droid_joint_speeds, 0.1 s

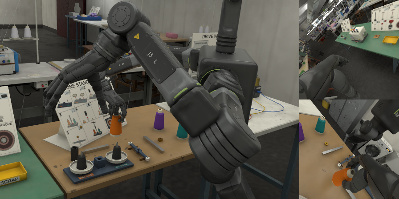R joints 85 45 -105 73 -60 95 49, 415 -291 136, 0 -1 -100, -92 40 -1, 36, tips 16 20 124, 24 71 126, 6 72 125, -10 43 56, -22 42 51. L joints 115 91 -74 121 84 -99 43, 332 432 452, 0 -1 -100, -96 -29 1, 96, tips 15 12 123, 21 -106 124, 4 -106 125, -13 -107 122, -28 -104 102. Torso joints 379. Base. Camera 93 1070 711, 12 -94 -32, -99 -15 7

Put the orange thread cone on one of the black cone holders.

[0.19, -0.32, -0.10, 0.00, 0.40, -0.43, 0.83, 0.78, 0.000, 0.000, 0.000, 0.000, 0.000, 0.000, 0.000, 0.000, 0.000, 0.000, 0.000, 0.000, 0.000, 0.000, 0.000, 0.01, -0.02, 0.01, -0.02, 0.01, -0.02, -0.01, 0.00, 0.000, 0.000, 0.000, 0.000, 0.000, 0.000, 0.000, 0.000, 0.000, 0.000, 0.000, 0.000, 0.000, 0.000, 0.000, -0.009, 0.000, 0.000, 0.00]
